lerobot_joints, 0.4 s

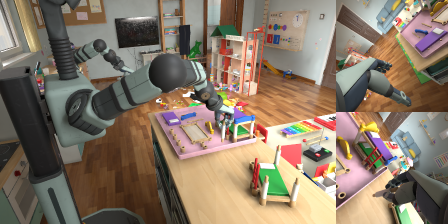R joints 135 47 42 107 50 8 -30, 551 -279 147, 1 0 -100, 100 -9 1, 8, tips 13 28 104, 20 48 105, 5 51 105, -8 36 47. L joints 168 83 44 132 83 0 -42, 396 348 204, -1 0 -100, -100 0 1, 81, tips 13 10 103, 18 -89 104, 3 -89 105, -11 -90 102. Torso joints 654. Base. Camera 10 -847 572, 42 81 -42, 87 -49 -6
{"right_j1.pos": 135.1, "right_j2.pos": 46.5, "right_j3.pos": 41.5, "right_j4.pos": 107.3, "right_j5.pos": 49.6, "right_j6.pos": 8.4, "right_j7.pos": -29.7, "right_grip.pos": 10, "right_thumb_x.pos": 12.9, "right_thumb_y.pos": 28.2, "right_thumb_z.pos": 104.0, "right_index_x.pos": 19.7, "right_index_y.pos": 47.7, "right_index_z.pos": 104.8, "right_middle_x.pos": 5.2, "right_middle_y.pos": 50.8, "right_middle_z.pos": 104.9, "right_ring_x.pos": -8.2, "right_ring_y.pos": 35.9, "right_ring_z.pos": 47.2, "left_j1.pos": 167.7, "left_j2.pos": 82.6, "left_j3.pos": 44.4, "left_j4.pos": 132.2, "left_j5.pos": 83.1, "left_j6.pos": -0.4, "left_j7.pos": -42.4, "left_grip.pos": 100, "left_thumb_x.pos": 12.6, "left_thumb_y.pos": 10.3, "left_thumb_z.pos": 103.3, "left_index_x.pos": 17.7, "left_index_y.pos": -89.0, "left_index_z.pos": 104.3, "left_middle_x.pos": 3.4, "left_middle_y.pos": -89.5, "left_middle_z.pos": 105.3, "left_ring_x.pos": -10.6, "left_ring_y.pos": -90.1, "left_ring_z.pos": 102.1, "t1.pos": 654.4, "forward.pos": 0.0, "left.pos": 0.0, "turn_left.pos": 0.0}

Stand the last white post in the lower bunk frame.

{"right_j1.pos": 133.5, "right_j2.pos": 52.1, "right_j3.pos": 35.9, "right_j4.pos": 93.6, "right_j5.pos": 43.2, "right_j6.pos": 2.6, "right_j7.pos": -44.2, "right_grip.pos": 0, "right_thumb_x.pos": 13.7, "right_thumb_y.pos": 36.1, "right_thumb_z.pos": 101.9, "right_index_x.pos": 19.0, "right_index_y.pos": 44.1, "right_index_z.pos": 103.5, "right_middle_x.pos": 5.0, "right_middle_y.pos": 46.6, "right_middle_z.pos": 103.4, "right_ring_x.pos": -8.2, "right_ring_y.pos": 35.5, "right_ring_z.pos": 47.5, "left_j1.pos": 167.7, "left_j2.pos": 82.6, "left_j3.pos": 44.4, "left_j4.pos": 132.2, "left_j5.pos": 83.1, "left_j6.pos": -0.3, "left_j7.pos": -42.4, "left_grip.pos": 100, "left_thumb_x.pos": 12.6, "left_thumb_y.pos": 10.3, "left_thumb_z.pos": 103.3, "left_index_x.pos": 17.8, "left_index_y.pos": -89.0, "left_index_z.pos": 104.3, "left_middle_x.pos": 3.4, "left_middle_y.pos": -89.5, "left_middle_z.pos": 105.3, "left_ring_x.pos": -10.6, "left_ring_y.pos": -90.1, "left_ring_z.pos": 102.1, "t1.pos": 654.4, "forward.pos": 0.1, "left.pos": 0.1, "turn_left.pos": 0.0}
